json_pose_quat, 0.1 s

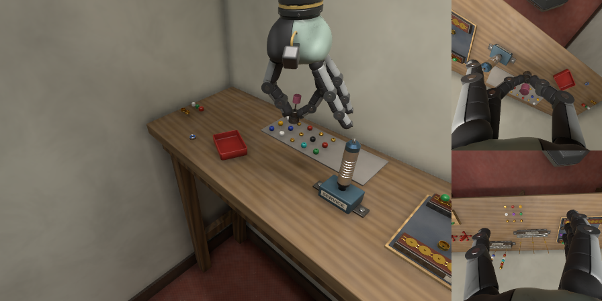R 476 -467 256, 0 0 -100, 0 100 0, 126, tips 0 -75 145, 23 74 147, 0 74 147, -23 74 147. L 574 120 200, 1 -3 -100, -43 90 -3, 6, tips 0 13 144, 23 -83 143, 0 -11 146, -23 -82 144. Base. Camera 220 -122 442, 50 61 -61, 74 -67 -7
{"right": {"position": [0.476, -0.467, 0.256], "rotation": [0.001, 0.000, -1.000, -0.001], "gripper": 0.126, "thumb": [0.000, -0.075, 0.145], "index": [0.023, 0.074, 0.147], "middle": [0.000, 0.074, 0.147], "ring": [-0.023, 0.074, 0.147]}, "left": {"position": [0.574, 0.120, 0.200], "rotation": [0.000, 0.220, -0.975, 0.016], "gripper": 0.006, "thumb": [0.000, 0.013, 0.144], "index": [0.023, -0.083, 0.143], "middle": [0.000, -0.011, 0.146], "ring": [-0.023, -0.082, 0.144]}, "base": [0.000, 0.000, 0.000]}

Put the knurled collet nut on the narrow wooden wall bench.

{"left": {"position": [0.558, 0.146, 0.175], "rotation": [0.006, 0.073, -0.997, 0.022], "gripper": 0.000, "thumb": [0.000, 0.005, 0.141], "index": [0.023, -0.089, 0.140], "middle": [0.000, 0.005, 0.139]}}
